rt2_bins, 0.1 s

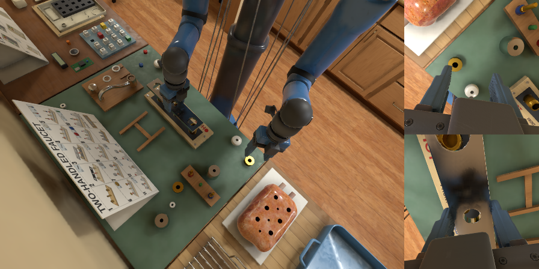R 265 -198 1006, 1 1 -100, 87 -50 0, 56. L 381 135 1051, 18 -5 -98, 12 -99 7, 58. Base. Camera 679 -65 1702, -42 0 -91, -28 95 13

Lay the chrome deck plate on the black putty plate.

0 125 129 124 128 128 128 134 128 128 128 128 128 128 98 128 128 128
